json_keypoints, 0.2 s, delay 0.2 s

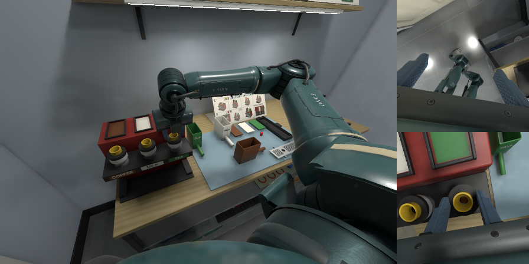R 461 -185 227, 35 -7 -94, -20 -98 0, 45. L 340 400 350, 0 -1 -100, 64 -76 1, 110. Base. Head -34 38. Camera 101 -48 529, 65 -44 -62, -56 -83 0
{"right": {"points": [419.4, -176.3, 339.1, 467.5, -153.1, 226.9, 454.7, -216.3, 226.9]}, "left": {"points": [339.5, 401.1, 469.6, 381.6, 350.4, 350.1, 297.8, 449.8, 349.1]}, "base": [0.0, 0.0, 0.000], "head": [-0.593, 0.663]}

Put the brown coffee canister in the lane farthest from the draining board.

{"right": {"points": [418.8, -177.6, 356.2, 466.8, -153.9, 244.0, 454.5, -217.4, 243.9]}, "left": {"points": [339.4, 400.9, 469.9, 381.5, 350.2, 350.4, 297.6, 449.6, 349.4]}, "base": [-0.1, -0.1, 0.000], "head": [-0.591, 0.662]}
